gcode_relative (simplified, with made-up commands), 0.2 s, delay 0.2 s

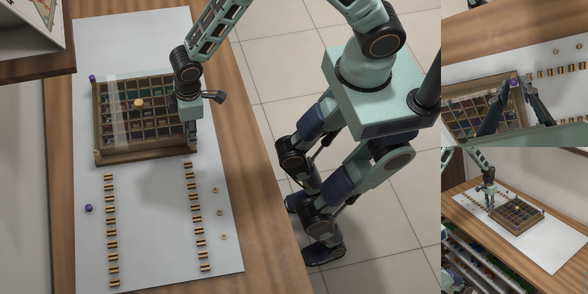R 504 0 95, 1 0 -100, 1 100 0, 30. Base. Camera 602 793 1231, -12 -54 -83, -97 22 0

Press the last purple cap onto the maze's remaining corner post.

G91 G1 X0.2 Y0.1 Z17.0
